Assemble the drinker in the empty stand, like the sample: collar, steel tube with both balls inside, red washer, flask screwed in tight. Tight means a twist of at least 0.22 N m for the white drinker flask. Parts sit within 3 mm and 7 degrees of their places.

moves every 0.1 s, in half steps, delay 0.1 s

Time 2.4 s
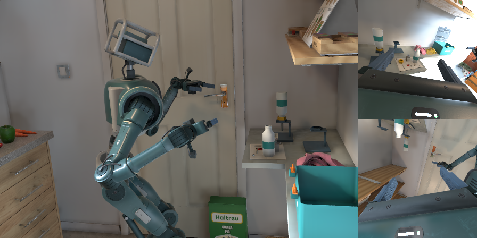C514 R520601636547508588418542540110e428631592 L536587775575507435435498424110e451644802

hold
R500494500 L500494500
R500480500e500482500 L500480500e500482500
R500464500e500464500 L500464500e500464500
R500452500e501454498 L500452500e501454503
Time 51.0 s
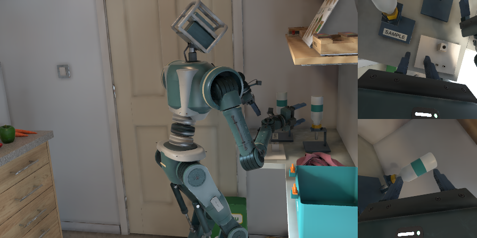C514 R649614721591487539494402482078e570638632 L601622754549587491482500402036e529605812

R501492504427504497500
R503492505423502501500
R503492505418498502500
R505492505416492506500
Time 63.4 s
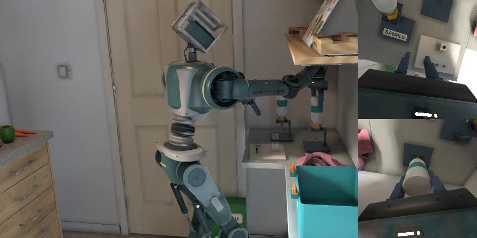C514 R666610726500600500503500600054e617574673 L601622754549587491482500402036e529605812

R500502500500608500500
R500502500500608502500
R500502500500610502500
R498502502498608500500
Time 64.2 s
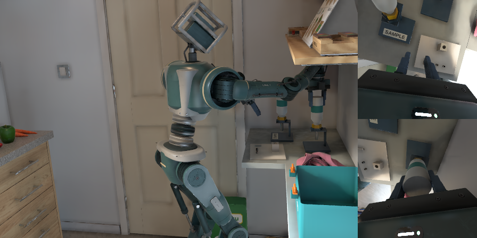C514 R666610726500600500600500497054e616577675 L601622754549587491482500402036e529605812

R498502500500608500500
R498502500500610502500
R498502500500610502500e497502504
R498502502500608502500
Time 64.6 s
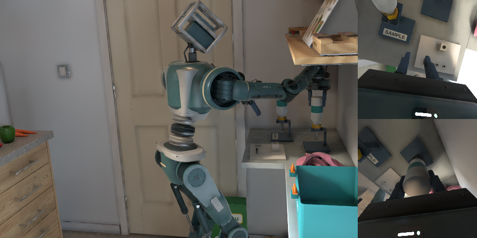C514 R666610726500600500569500427054e615579676 L601622754549587491482500402036e529605812

R500502502500608502500
R500502502500608502500
R498502500500610500500
R498502500500610500500
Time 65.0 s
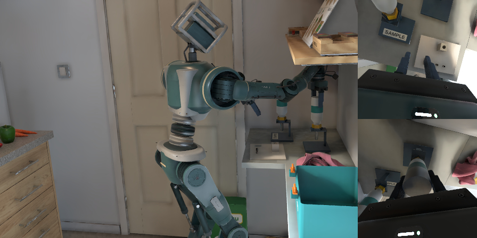C514 R666610726500600499497499400054e615580678 L601622754549587491482500402036e529605812

R500504500502608500500
R500504500500608500500
R500502502500608500500
R500504502500608502500
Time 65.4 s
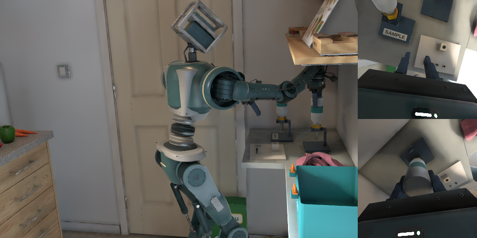C514 R666610726500600500434500425054e614581679 L601622754549587491482500402036e529605812

R498504500500608502500
R498504500500604500500e499506506
R498504502500588500500
R498504500500568502511
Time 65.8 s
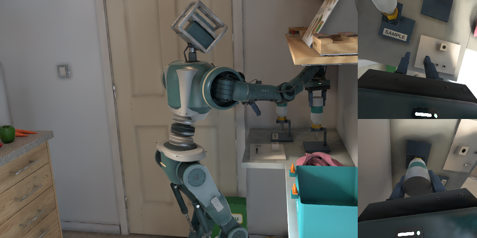C514 R666611726501600500400501501054e612583681 L601622754549587491482500402036e529605812

R498502500500546502500
R500502500500526502500
R502498500500490500500
R500498500500454500500
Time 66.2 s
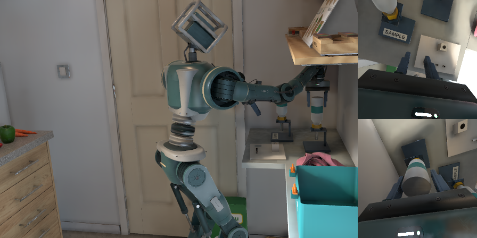C514 R666611726500600500404500529065e612583682 L601622754549587491482500402036e529605812

R500500500502422500500
R500500500502402500500
R500500500500392500500
R500498500500388500500
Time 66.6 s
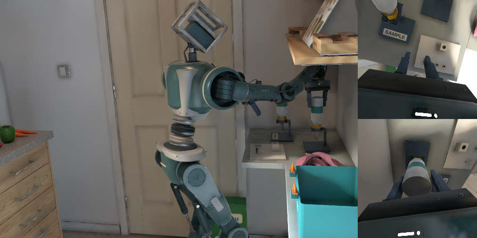C514 R666611726500600500404500470065e613582680 L601622754549587491482500402036e529605812

R500500500502390500500
R502500500502390500500
R502500500500390500500e506488487
R500500500500390500500
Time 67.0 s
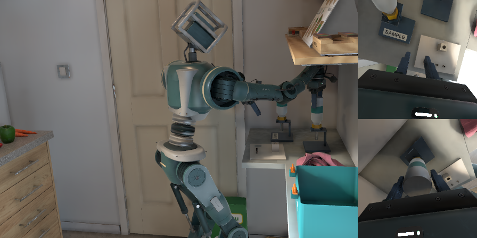C514 R666611726500600500455500411065e614581678 L601622754549587491482500402036e529605812

R500500498500392500500
R500500500502394500500
R500500500500410500500
R500500500500430500485
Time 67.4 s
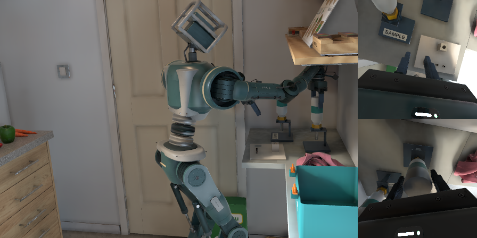C514 R666611726500600500530500405065e615579676 L601622754549587491482500402036e529605812

R500500500500452500500
R500500500500474500500
R500500500500510500500
R500500500500544500500
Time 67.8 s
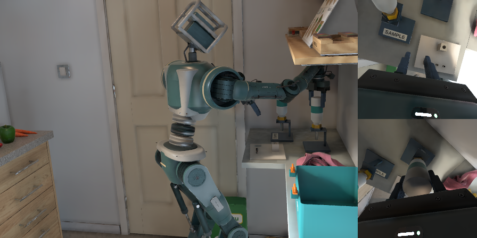C514 R666611726500600500556500417055e615579676 L601622754549587491482500402036e529605812

R500500500500574500500
R500500500500594500500
R500500500500604500500
R498500500500606500500
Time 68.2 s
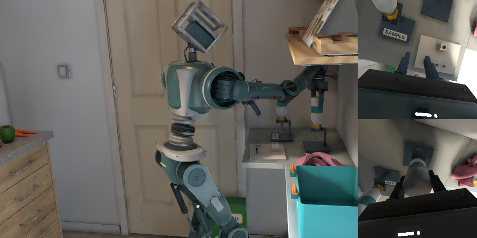C514 R666611726500600500503500400055e614581677 L601622754549587491482500402036e529605812

R498500500500606500500e499504506
R498500500500604502500
R500500500500594502500
R498500502500580502500
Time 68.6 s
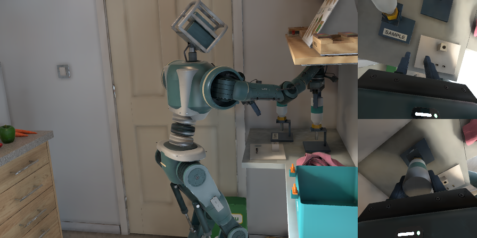C514 R666611726500600500433500425055e614582679 L601622754549587491482500402036e529605812

R498500502500562500500
R498500500500548500500
R500500500500536502500
R500500500500528502500
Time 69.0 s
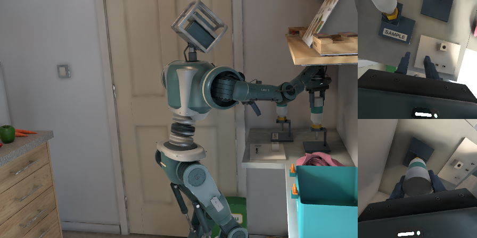C514 R666611726501600500409501459055e613582680 L601622754549587491482500402036e529605812

R498500500500524502500
R498500500500524500500
R498500500500524502500
R498500500500524502500
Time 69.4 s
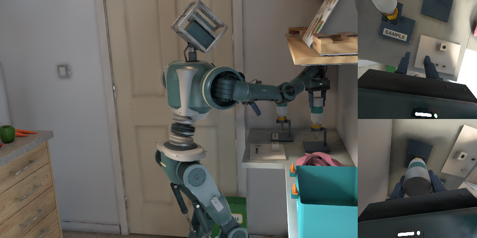C514 R666611726501600500403501476055e613583680 L601622754549587491482500402036e529605812

R498500500500520502500
R500500500500492500500
hold
hold
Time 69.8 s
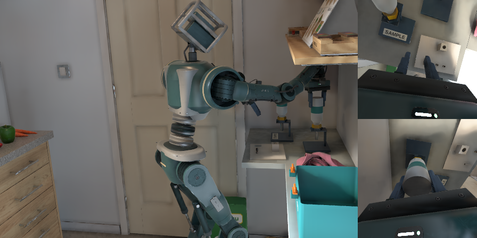C514 R666611726500600501402500479055e613583680 L601622754549587491482500402036e529605812

hold
hold
R500500500500500500521
hold
